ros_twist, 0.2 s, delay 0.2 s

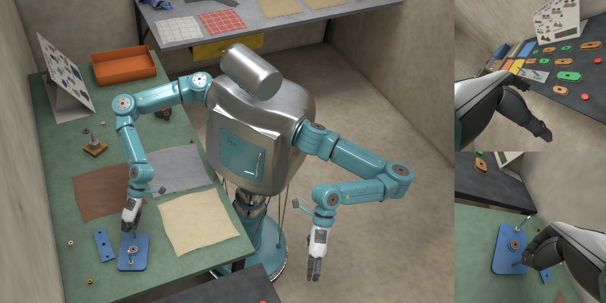R 543 -200 98, 0 0 -100, 99 10 0, 1, tips 14 36 124, 20 47 123, 3 59 125. L 400 430 282, 0 0 -100, -88 -47 0, 96, tips 15 12 123, 21 -106 124, 4 -106 125. Base. Camera 1139 559 1512, -58 -36 -73, -55 83 3

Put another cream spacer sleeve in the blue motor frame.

right_twist: {linear: {x: 0.000, y: 0.000, z: -0.008}, angular: {x: 0.00, y: 0.00, z: 0.00}}
right_gripper: {position: 0.000}
right_thumb: {thumb_x: 0.000, thumb_y: 0.000, thumb_z: 0.000}
right_index: {index_x: 0.000, index_y: 0.000, index_z: 0.000}
right_middle: {middle_x: 0.000, middle_y: 0.000, middle_z: 0.000}
left_twist: {linear: {x: 0.000, y: 0.000, z: 0.000}, angular: {x: 0.00, y: 0.00, z: 0.00}}
left_gripper: {position: 0.096}
left_thumb: {thumb_x: 0.000, thumb_y: 0.000, thumb_z: 0.000}
left_index: {index_x: 0.000, index_y: 0.000, index_z: 0.000}
left_middle: {middle_x: 0.000, middle_y: 0.000, middle_z: 0.000}
cmd_vel: {linear: {x: 0.000, y: 0.000}, angular: {z: 0.00}}
